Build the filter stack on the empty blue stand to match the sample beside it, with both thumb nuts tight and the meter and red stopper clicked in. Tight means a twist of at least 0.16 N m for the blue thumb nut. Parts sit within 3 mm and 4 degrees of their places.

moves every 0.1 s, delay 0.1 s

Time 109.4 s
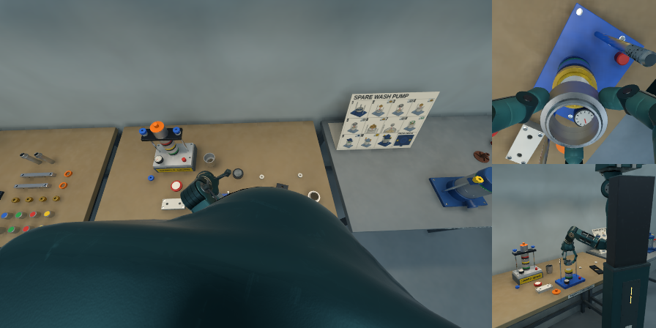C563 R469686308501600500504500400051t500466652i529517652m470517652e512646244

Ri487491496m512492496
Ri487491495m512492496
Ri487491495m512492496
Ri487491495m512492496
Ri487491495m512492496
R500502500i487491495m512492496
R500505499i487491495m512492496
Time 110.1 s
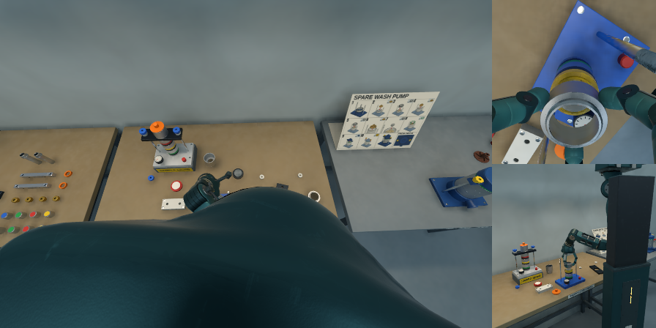C563 R469689307500600500505500400051t500466652i529517652m470517652e514646242

R501508499i487491495m512492496
R501510500i487491495m512491496
R501511500i487491495m512491496
R500509500i487491495m512491496
R500507500i487491495m512491496
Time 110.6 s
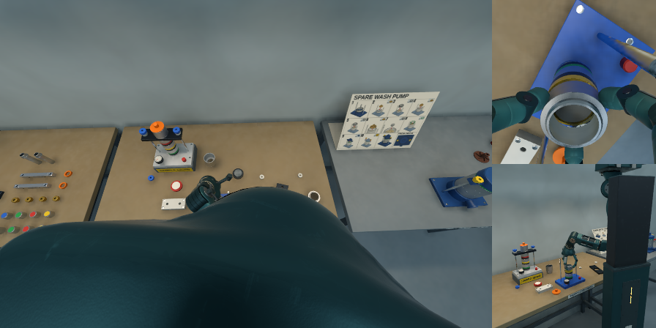C563 R469694307500600500505500400051t500466652i529517652m470517652e515646241

R500504500i487491495m512491496
R500502500i487491495m512491496
R500501500i487491495m512491496
Ri488491495m512491496
Ri488491495m512491496
Ri488491495m512491496
Rt500506498i494495498m506496498
Rt500499500i500500501m500500501
Ri501500500m499500500
R500500500t500498500i501501500m499501500
Rt500498500i501501500m498501500
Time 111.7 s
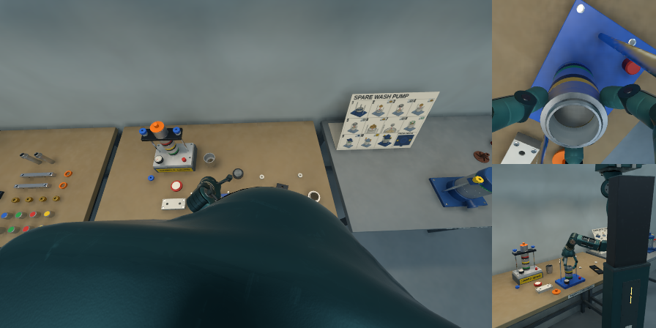C563 R469695307500600500505500400056t500464652i531518653m468518652e515645241

Rt500497500i502501500m498501500
Rt500492500i507504500m493504500
Rt500491500i508505500m492504500
hold
hold
hold
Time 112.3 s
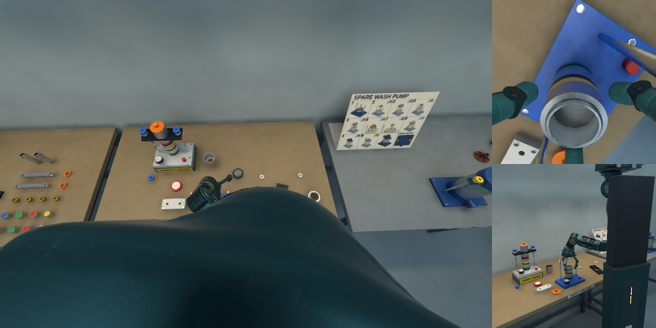C563 R469695307500600500505500400074t500454652i539523653m461523652e515646241

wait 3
R500492501
R500480502
R500470505
R500464508500501500500
R499464511500502499500
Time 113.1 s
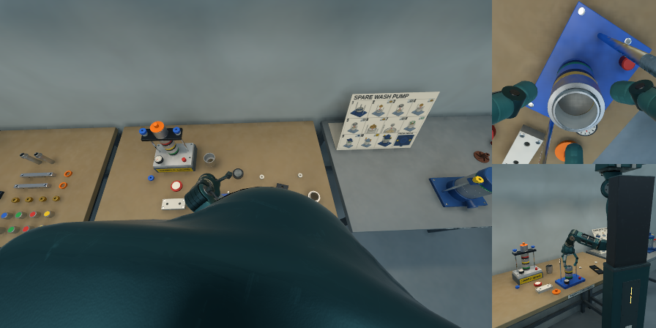C563 R469688308500600501505501400075t500454652i540523653m460523652e513646243

R498469516500502499500
R498480521499503500500
R500493526499503500500
R505506529500503500500
R511517531500504500500
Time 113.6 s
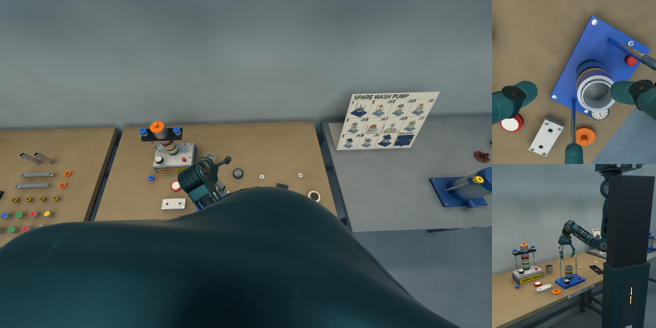C563 R469674318500600500500500400075t500454652i540523653m460523652e505646253

R518527531500504500500
R523534530501504500500
R526537529501504500500
R527539528501503500500
R528539526501503500500
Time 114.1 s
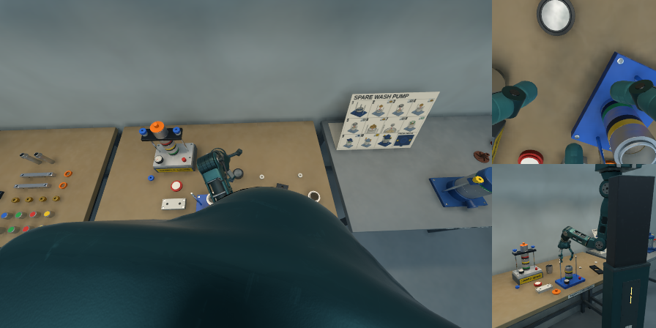C563 R479689335500600499492499400075t500454652i540523653m460523652e504645259

R528538525502503500500
R525534521502502500500
R520528517501502499500
R513519511
hold
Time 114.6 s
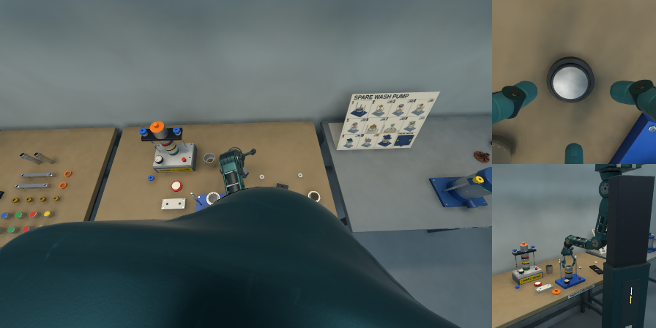C563 R492708347500600499488499401075t500454652i540523653m460523652e504644266

R501502500501500500500
hold
hold
hold
R500506499t500503500i498499500m502499500
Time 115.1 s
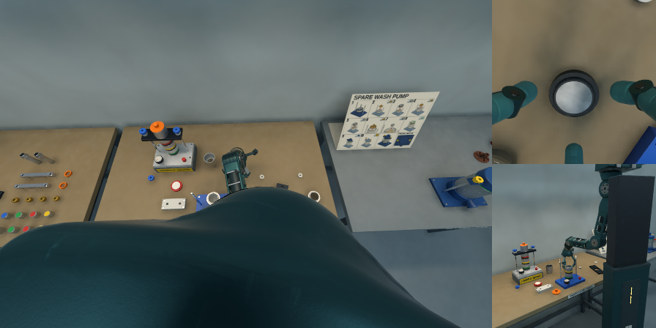C563 R494711349500600500487500401075t500454652i540523653m460523652e505644267

R500513499t500504500i494497499m506497499
R500518499t500515497i480489495m519489495
R500519500t500504499i495497499m504497499
R500515500t500498501i504502501m496502501
R500508500t500493502
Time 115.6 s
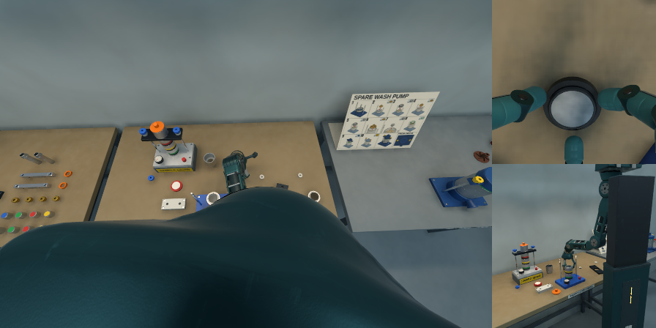C563 R494718348500600500487500401049t500464651i527516650m472516650e504644268

Ri507504501
hold
Rm498501501
Ri502501501m498501501
Rt500503500i499499501m501499501
Rt500505500i496498500m504498500
Rt500505500
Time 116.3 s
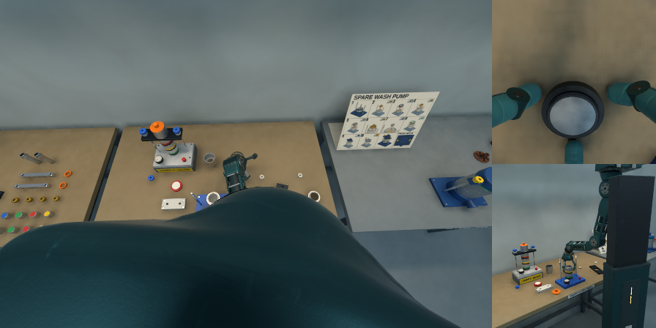C563 R494720348500600500487500401068t500458653i537521652m464521652e504643269

Rt500505500i495497500m504497500
Rt500505500i496498500m504498500
Rt500505500i496498500m504498500
Rt500505500i496498500m504498500
Rt500501500i499499500m500500501
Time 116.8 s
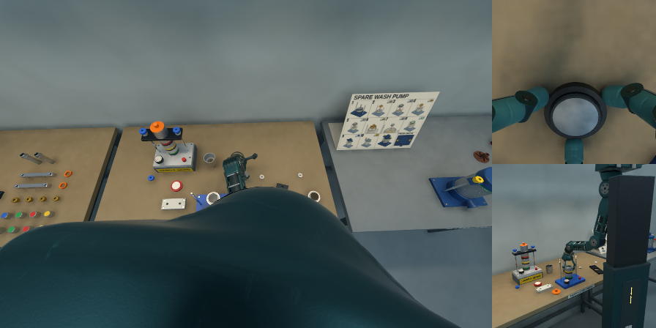C563 R494720348500600500487500401056t500466653i532519652m468518652e504643269

Rt500504499i496498499m504498499
R501502500t500505498i494497498m506497498
Rt500506498i493496498m507496498
R501499500
R500496499
R496485496500499500500
R492473491
R486463484500498500500
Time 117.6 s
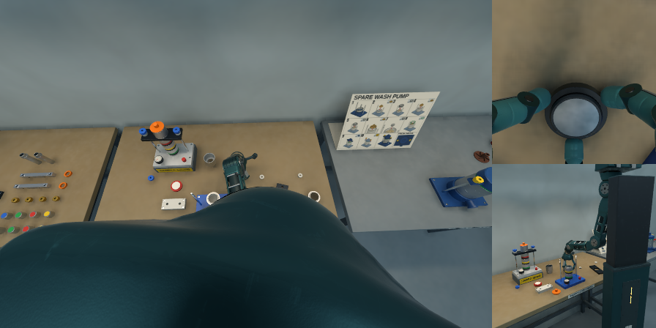C563 R493717347500600500488500401053t500467652i531518652m469518652e504644266

R480458479500498500500
R477457477500498500500
R476457475499497500500
R475459474499497500500
R474460473499497500500
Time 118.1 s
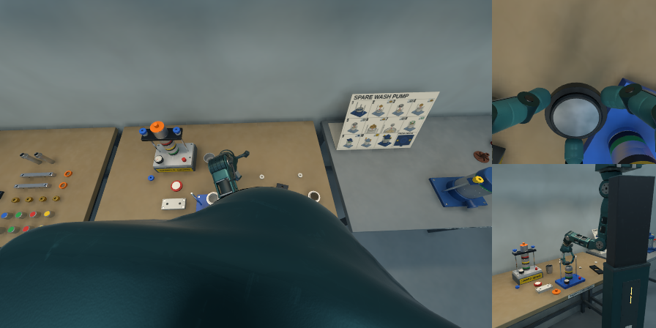C563 R483695336500600501492501400053t500467652i531518652m469518652e505645257

R474462470499497500500
R474465467499496500500
R480474466499496500500
R487486467499496500500
R494500470498496500500
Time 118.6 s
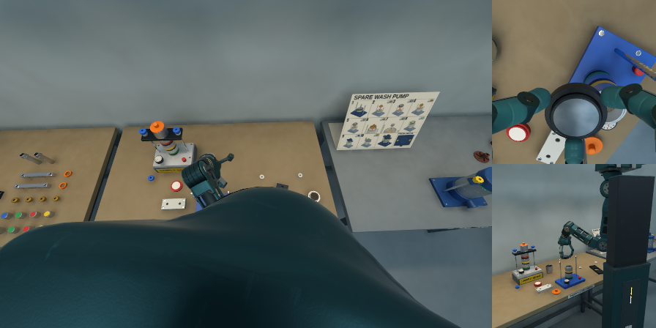C563 R470675319501600502498502400053t500467652i531518652m469518652e505646253

R500511474499496501500
R502521482499497501500
R501525490499498500500
R500517496
hold
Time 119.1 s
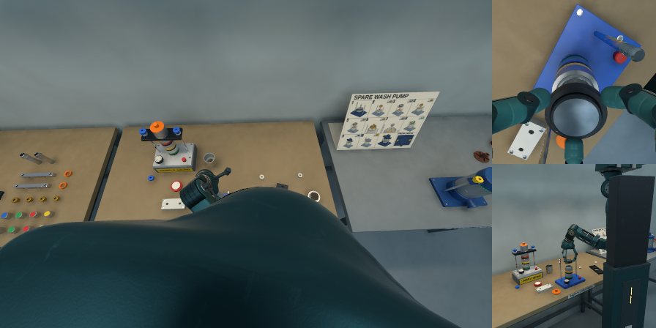C563 R469682308500600500505500400053t500467652i531518652m469518652e512646244

hold
hold
R500503501
R500506502
R500509502
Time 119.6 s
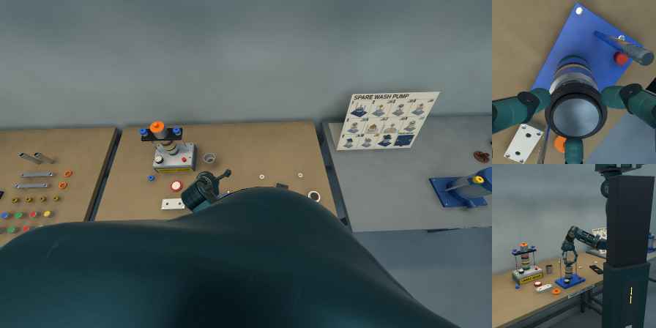C563 R469684307500600500505500400053t500467652i531518652m469518652e513646243

R500511502
R500510501
R500507500
R500505500
R500504499
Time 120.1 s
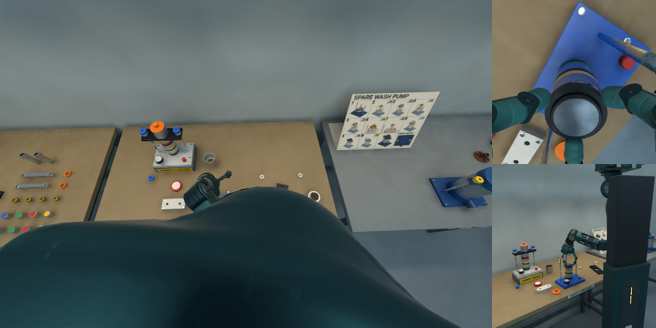C563 R469689308500600500505500400053t500467652i531518652m469518652e513646243

hold
hold
Ri493498499m507497499
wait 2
Ri493498499m506497499
Rt500502499i497499499m503499499
Rt500501500i500500499m500500499
R500500500t500499500i501501500m499500500
Rt500498500i501501500m499501500
Rt500498500i502501500m498501500
Rt500497500i503501500m497501500
Rt500491500i507504500m493504500
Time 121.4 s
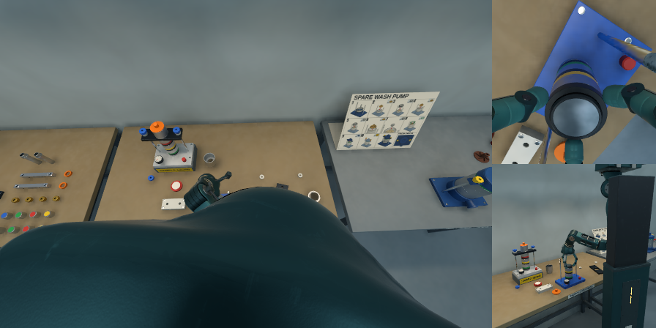C563 R469690308500600500505500400058t500465652i533519652m467519652e513646243

Rt500489500i507504500m493504500
Rt500492500i505503500
hold
hold
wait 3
R498492499500498500500
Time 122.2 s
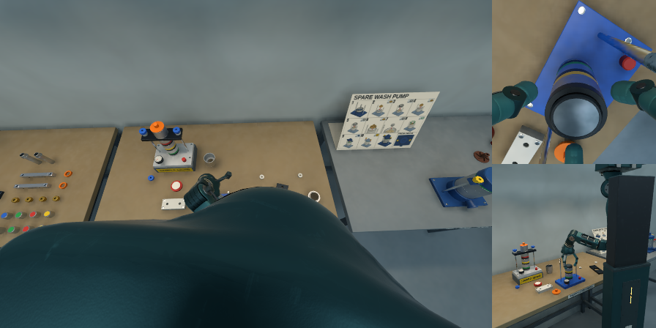C563 R469690308500600500505500400075t500454653i540523652m460523652e513646243

R496479497500495500500
R490466497500492500500
R483456498500490500500
R476456502500489500500
R469465508500489500500
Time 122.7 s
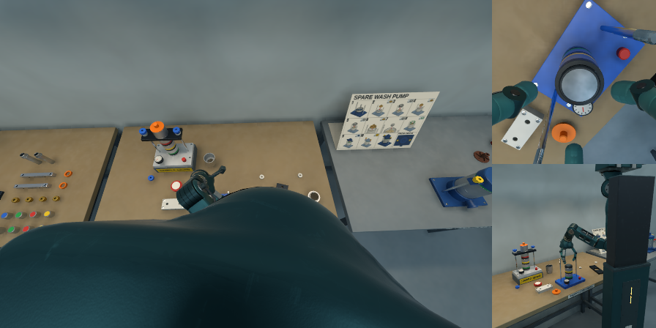C563 R464676307500600501516501401075t500454653i540523652m460523652e510646247

R464479514499490500500
R462494519499491500500
R461509521500492500500
R462524521500493500500
R466535521500493501500
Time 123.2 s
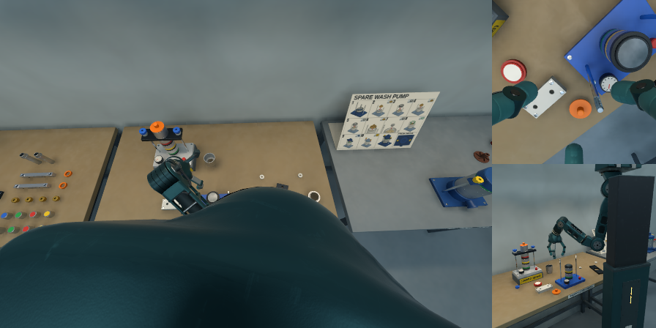C563 R445668314501600500534500406075t500454653i540523652m460523652e494644260

R470541519500493501500
R472544518501493501500
R473546517501493501500
R473547516501494502500
R473547515501494502500
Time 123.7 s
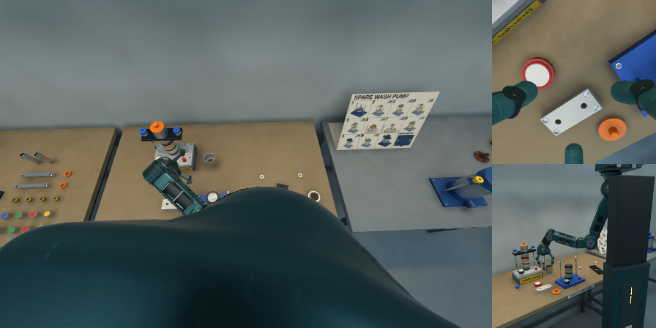C563 R428690325501600500546499411075t500454653i540523652m460523652e486641267

R476542513501495501500
R480534510501496501500
R487523506501497501500
R495511502
hold
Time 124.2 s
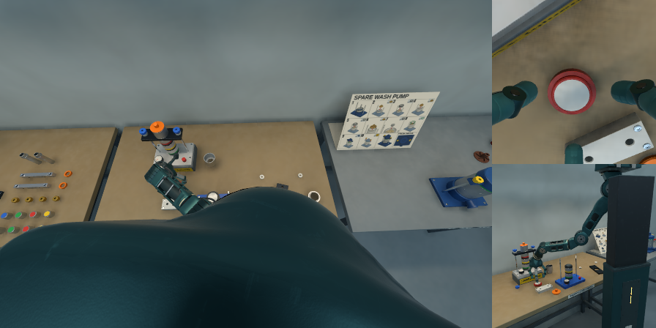C563 R417710331501600500554499416075t500454653i540523652m460523652e475634276

hold
hold
hold
R501507501t500503500i498499500m502499500
R501513500t500504499i495497499m505497499
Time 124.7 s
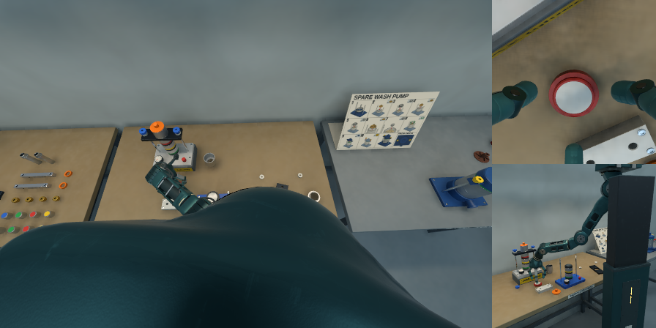C563 R416711331500600500554500416075t500454653i540523652m460523652e474634276

R501518500t500515497i481489496m519489496
R500520500t500502500i497498500m503498500
R500515500t500497501i503502501m497502501
R500508499500500501500
Rm494503501
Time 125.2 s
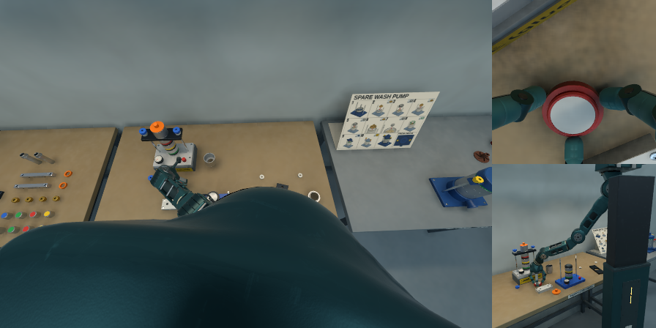C563 R416719331500600500554500416059t500460652i532519651m468519652e471631279

Rt500499500
hold
hold
Rt500505500i496498501m503498501
hold
Rt500505500m504498500
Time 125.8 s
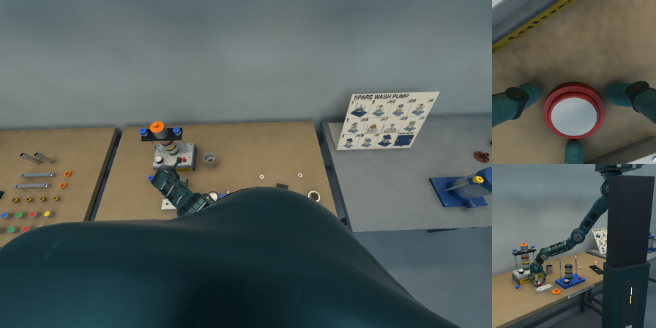C563 R416720331499600500554501416067t500458652i536521652m464521652e471631279

Rt500505500i495497500m505497500
Rt500505500i495497500m505497500
Rt500505500m504497500
Rt500502500i495497500m505497500
Rt500502499i496498499m503498499
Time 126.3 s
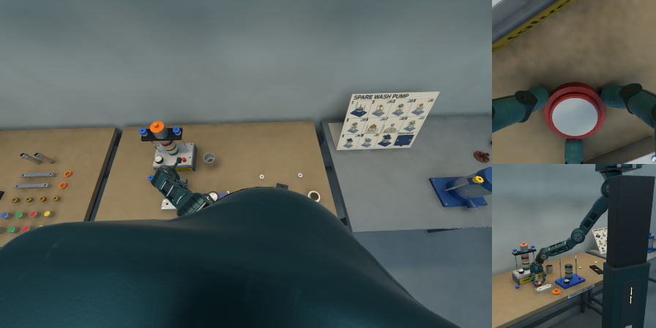C563 R416719331500600500554500416055t500465653i532518653m469518653e471631279

Rt500505498i493496498m506496498
hold
R501501500
R501499500
R503492500500501500500
R508480499500503500500
R517469498500504500500
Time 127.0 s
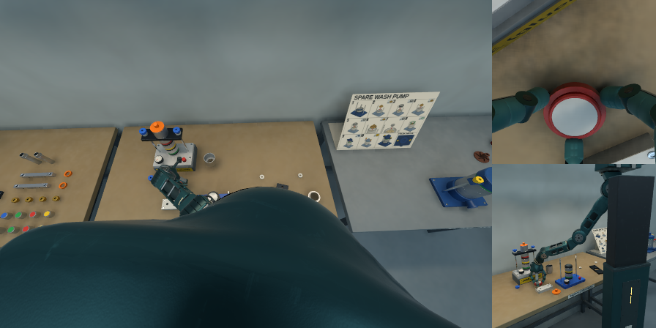C563 R418717331500600500553500415053t500466652i531518652m470518652e473632278

R526462496500505500500
R532459495500506500500
R536460495500508500500
R538462495499509499500
R540463495499509499500
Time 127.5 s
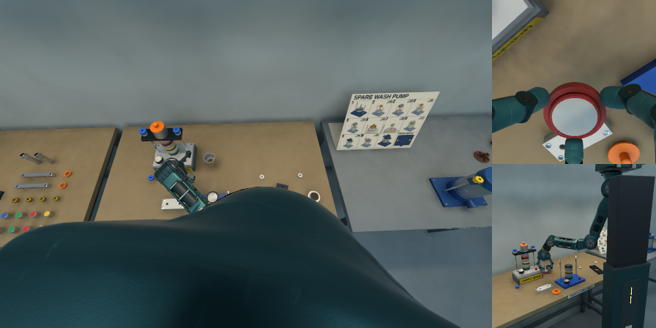C563 R433696329499600501542501409053t500466652i531518652m470518652e488641268

R541464494499509499500
R542465492499510499500
R542468490500511499500
R541472487500510499500
R537479483499510499500
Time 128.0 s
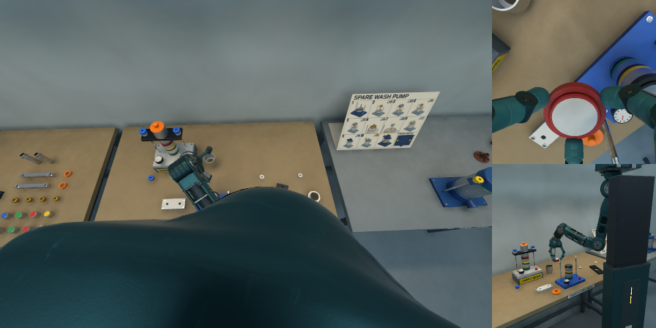C563 R456677324499600501525501403053t500466652i531518652m470518652e499645260

R531488479499510499500
R523498476499509499500
R515507474500508499500
R507515476500507499500
R502521480499505500500
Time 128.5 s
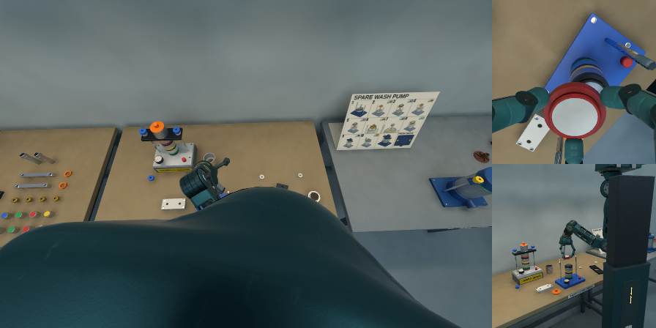C563 R469675312499600501508501400053t500466652i531518652m470518652e508646249

R500520487499503500500
R499511494
hold
hold
R500502501
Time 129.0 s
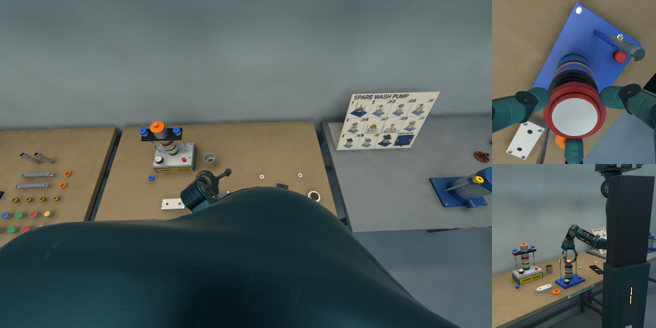C563 R469682307500600500505500400053t500466652i531518652m470518652e513646244

R500505502
R500509502
R500510501
R500509500
R501507500
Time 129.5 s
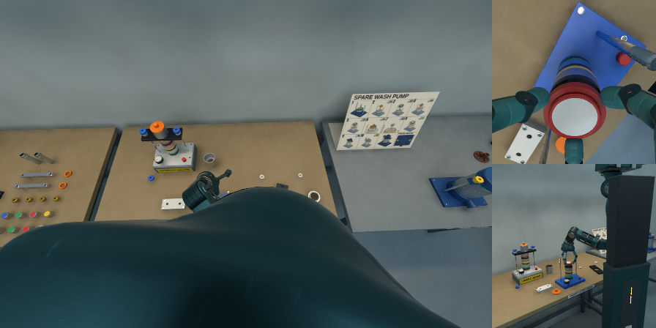C563 R469685308500600500505500400053t500466652i531518652m470518652e513646243

R500505500
R500504500
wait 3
Rt500502499i497498499m503498499
Rt500501500i499500500m501500500
Rt500499500i501501500m499500500
R500500500t500498500i502501500m498501500
Rt500498500i502501500m498501500
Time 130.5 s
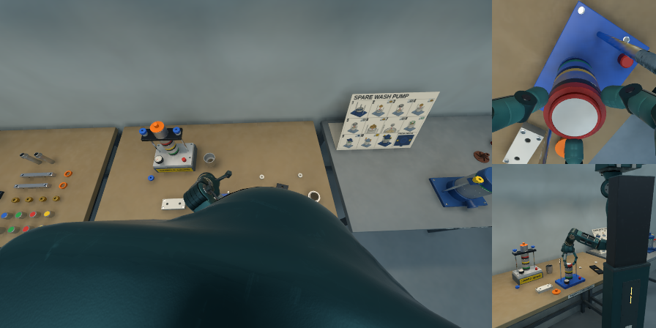C563 R469688308500600500505500400056t500464652i532519653m468518652e513646243

Rt500497500i502501500m497501500
Rt500492500i507504500m493504500
Rt500491500m493504500
hold
hold
hold
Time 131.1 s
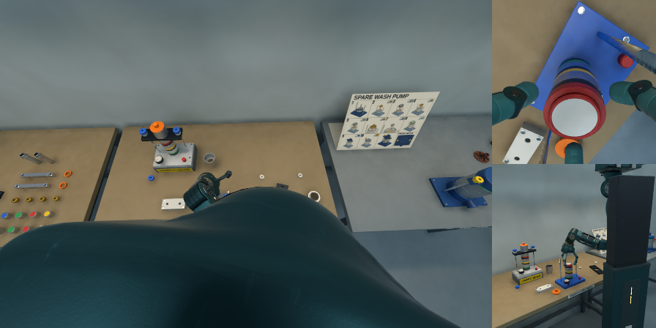C563 R469688308500600500505500400074t500454652i539523652m461523652e513646243

hold
R500499500
hold
R502493500500502500500
R504481500500505500500
R509471500500508500500
R514465501500510500500
